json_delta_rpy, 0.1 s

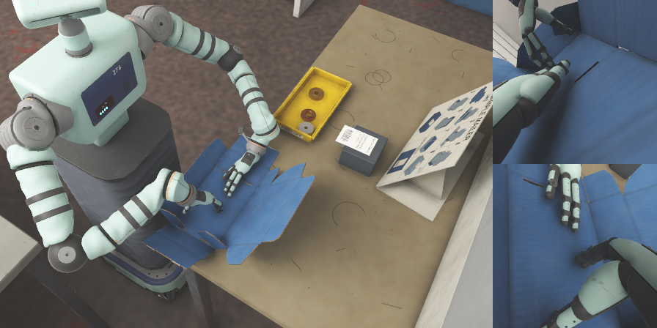R 387 -61 922, -10 -10 -99, 71 69 -14, 81, tips 13 -10 103, 18 89 104, 3 90 105. L 408 109 864, -6 -31 -95, -9 95 -30, 25, tips 46 -87 62, 22 -120 81, 3 -130 84. Base. Camera 815 -519 2063, -29 48 -83, 85 52 0

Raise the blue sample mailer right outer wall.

{"right": {"position": {"x": -0.6, "y": 0.1, "z": -0.4}}, "left": {"position": {"x": -0.4, "y": 0.0, "z": 0.1}, "grip": 0.13}}
